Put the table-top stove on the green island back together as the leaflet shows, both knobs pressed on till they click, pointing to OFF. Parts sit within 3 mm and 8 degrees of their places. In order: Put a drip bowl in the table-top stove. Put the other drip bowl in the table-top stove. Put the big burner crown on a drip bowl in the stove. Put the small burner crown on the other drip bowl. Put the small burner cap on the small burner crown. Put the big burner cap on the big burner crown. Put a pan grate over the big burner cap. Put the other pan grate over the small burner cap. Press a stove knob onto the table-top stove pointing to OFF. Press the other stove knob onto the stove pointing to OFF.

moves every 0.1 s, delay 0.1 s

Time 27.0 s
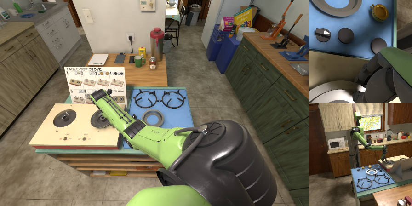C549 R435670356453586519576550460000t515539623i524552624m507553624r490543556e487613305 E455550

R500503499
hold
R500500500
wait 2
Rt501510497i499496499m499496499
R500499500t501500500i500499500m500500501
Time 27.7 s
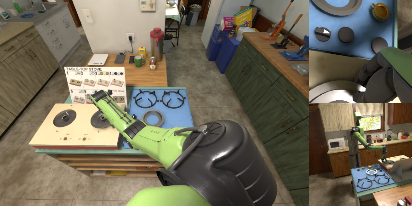C549 R435671356453586519576550460000t515539623i524552624m506553624r490543556e488613305 E455550

R500498500t500499500i500501500m500502500
Rt500498500i500503500m501503500
R500499500t500497499i500504499m500504499
R500498500t500492500i501510500m500509500r500499502
Rt500489500i500516500m500513500r500499505
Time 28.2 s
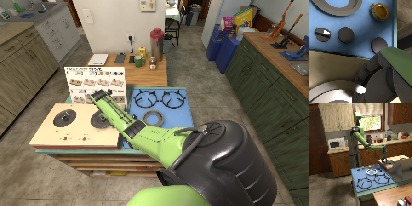C549 R435671356453586519576551460007t515535623i524556624m507557624r490543556e488613305 E455550

R500499500t500491501i500514501m500511501r500499505
R500499499i499512501m500508501r500499506
R501499499499500499500i500509501m500506501r500499505
R501491499t500499500i500508501r500499504
R503483501500499499500m500501500
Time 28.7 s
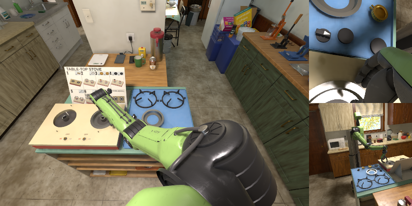C549 R435669356453587518577550460032t515524624i523571625m507571625r490541564e487613305 E455550

R515484508501495499500i500499501m500499500r500500501
R529490514501490497500i500496500m500498500
R539497517501487496500i500495500
R543501518501486495500
R544503517500486494500
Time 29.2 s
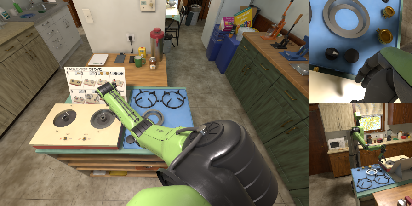C549 R448663362455588513584547473031t515524624i523571625m507570625r490540566e494615308 E455550

R544504516500486494500
R544505514501486494500
R543505512501486494500
R539505510500487494500
R535505508500489495500
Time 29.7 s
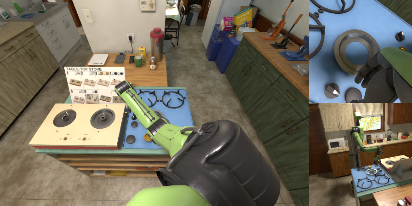C549 R472666370463593502593537497031t515524624i523570625m507570625r490540566e509619311 E455550

R529504506501490496500
R524504505501492496500
R519504503500494497500
R514504502500495498500
R508502501
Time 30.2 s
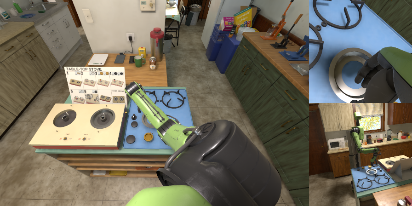C549 R485669373469595497594531512031t515524624i523570625m507570625r490540566e520621312 E455550

hold
hold
hold
R500500500500500500500 B500500495
B500500482
B500500467
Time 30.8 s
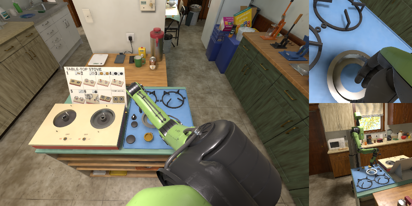C549 R487669373470595497594530514031t515524624i523570625m507570625r490540566e522622312 E455550

R501500500 B500500461
B500500469
B500500485
hold
hold
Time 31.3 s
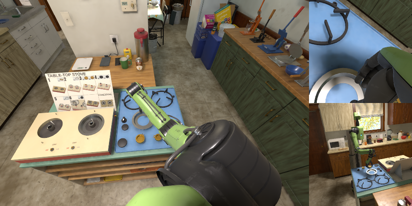C549 R486669373470595497594530514031t515524624i523570625m507570625r490540566e521622312 E455550

hold
hold
R502500500
R508502502500497499500
R515505505500494498500
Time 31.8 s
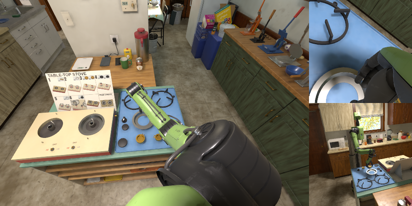C549 R487669373470595497594530514031t515524624i523570625m507570625r490540566e522622312 E455550

R521508507500492497500
R525510508500491496500
R523510507500491497500
R519510506500493497500
R511510503500496499500
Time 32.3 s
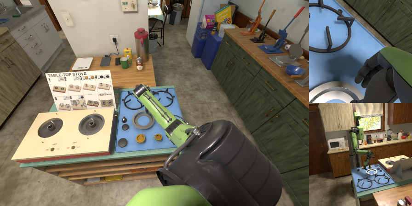C549 R498673376477597493593524528031t515524624i523570625m507570625r490540566e529622312 E455550

R504510501
R501506500
R501502499
hold
hold
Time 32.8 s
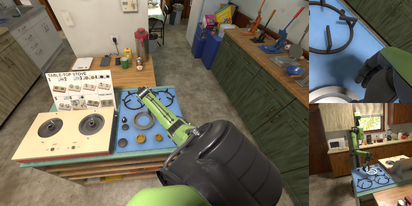C549 R501677377478597492592523531031t515524624i523570625m507570625r490540566e531622312 E455550

hold
R500500500500500500500
hold
R501500501
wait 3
R499508500
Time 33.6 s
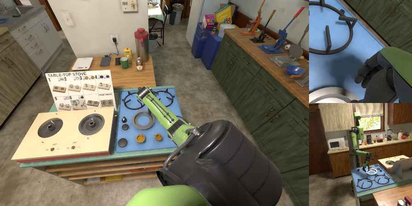C549 R501677378478597493592523531031t515524624i523570625m507570625r490540566e531622312 E455550

R499517500500500501500
R499520499500501501500
R500519498500502501500
R500517498500501501500
R500513499500500501500
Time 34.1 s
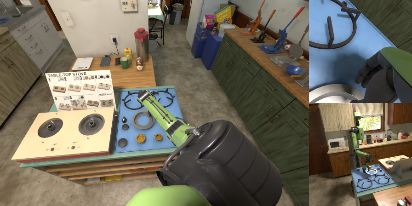C549 R501685377476597492592525529031t515524624i523570625m507570625r490540566e529623311 E455550

R500507500
hold
hold
hold
Rt500504500i500495500m500495500
hold
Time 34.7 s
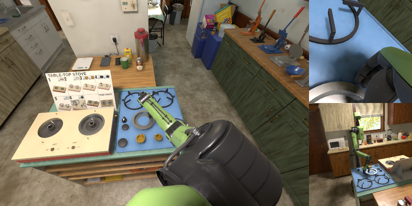C549 R501689377475597492592526529031t515524624i523570625m507570625r490540566e529623311 E455550

Rt500504500i500495500m500495500
Rt500504500i500495500m500495500
Rt500504500i500495500m500495500
Rt500504500i500495500m500495500
Rt500504500i500495500m500495500
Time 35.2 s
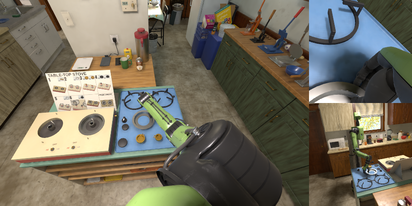C549 R501689377475597492592526529016t515530624i523562626m507561625r490540566e529623311 E455550

Rt500504500i500495500m500495500
Rt500504500i500494500m500495500
Rt500499500i500494500m500494500
Rt500504499i500497499m500498499
Rt501514496i499494497m499496497r500500498
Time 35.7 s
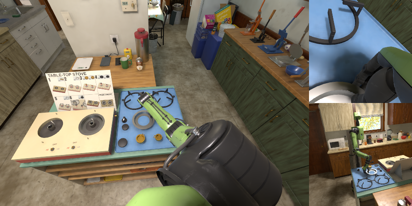C549 R501689377475597492592526529007t515533625i524555626m507555626r490540566e529623311 E455550

Rt502523492i498492496m499494496r500500497
Rt502523491i497490495m499492495r500500497
Ri497488495m499490495r500500497
Rt503518493i497487495r500500497
Rr500500497
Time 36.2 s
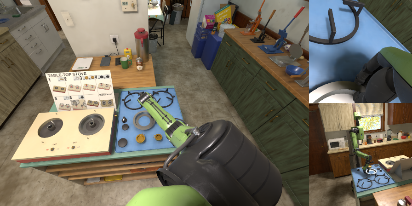C549 R500689377475597492592526529000t514539623i523555625m506553624r490540562e528623311 E455550

Rr500500497
hold
Ri497487495r500501498
hold
hold
Ri498486494r500501499
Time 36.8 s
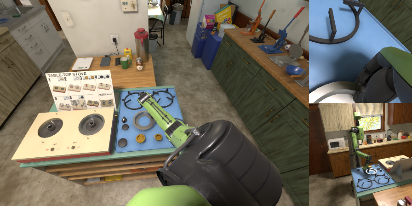C549 R500689377475597492592526529000t514539623i523555626m505553624r490542557e528623311 E455550

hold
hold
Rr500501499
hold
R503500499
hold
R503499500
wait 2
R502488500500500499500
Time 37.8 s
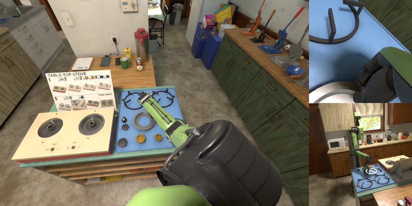C549 R501689377475597492592526529000t514539623i523555625m505553624r490543556e528623311 E455550

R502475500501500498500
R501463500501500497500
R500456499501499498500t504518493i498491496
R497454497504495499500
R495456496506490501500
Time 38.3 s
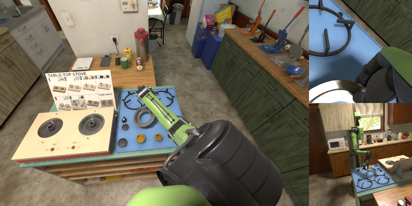C549 R501674377478597494593523530000t515538623i522551624m505552624r490543556e532622312 E455550

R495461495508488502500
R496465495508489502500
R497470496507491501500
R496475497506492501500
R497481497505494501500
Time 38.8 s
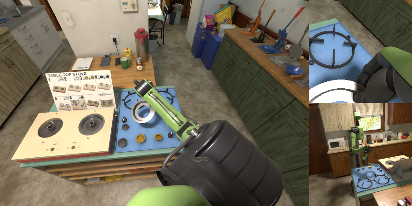C549 R499652375476597504584518551000t515538623i522551624m505551624r490543556e540622311 E455550

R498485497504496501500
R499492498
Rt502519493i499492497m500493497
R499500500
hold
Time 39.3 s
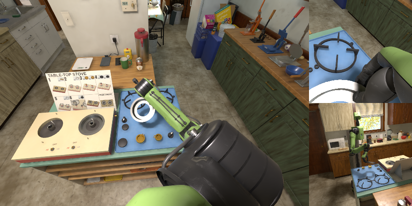C549 R499647374475597508581516556000t515539624i523552624m506552624r490543556e543622310 E455550

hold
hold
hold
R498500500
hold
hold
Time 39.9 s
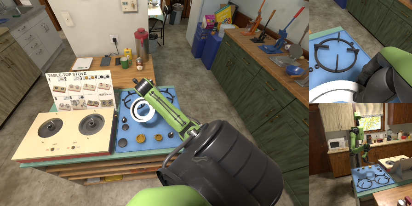C549 R498647374475597507581517556000t515539624i523552624m506552624r490543556e543622310 E455550

hold
B500500502
B500500509
B500500520
B500500531
B500500541
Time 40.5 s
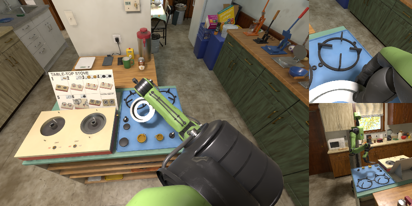C549 R498647374475597507581517556000t515539624i523552624m506552624r490543556e542622310 E455550

R498499499500499500500 B500500550
R498499499 B500500558
B500500564
B500500570
B500500575
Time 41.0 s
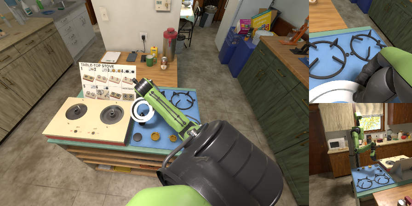C549 R498647374475597507580517557000t515539624i523552624m506552624r490543556e542622310 E455550

R498500500 B500500578
B500500579
B500500579
B500500578
B500500576
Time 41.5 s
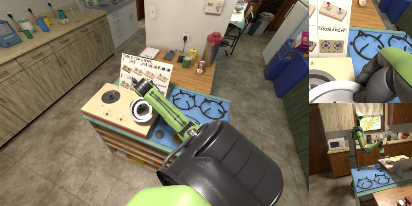C549 R498647374475597507580517557000t515539624i523552624m506552624r490543556e542622310 E455550

B500500572
B500500566
B500500559
R500499499 B500500551
B500500542
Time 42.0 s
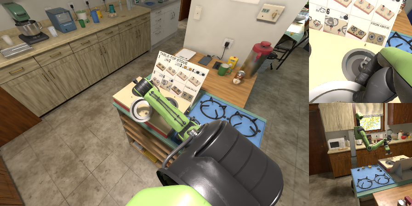C549 R498647374475597507580517557000t515539624i523552624m506552624r490543556e542622310 E455550

R500500499 B500500532
B500500522
R500500500 B500500512
R501500500 B503500504
B511500500
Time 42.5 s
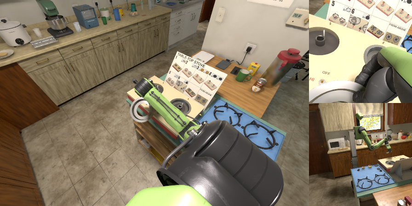C549 R498647374475597507580517557000t515539624i523552624m506552624r490543556e543622310 E455550

B522500499
B533500499
B544500499
B552500500
B558500500
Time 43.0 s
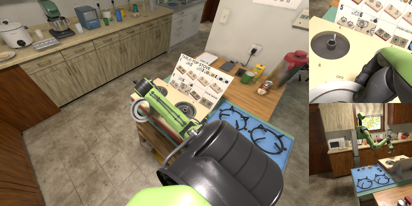C549 R498647374475597508580516557000t515539624i523551624m506552624r490543556e542622311 E455550

B563500500
B566500500
B565500500
B563500500
Rt501519492 B558500500
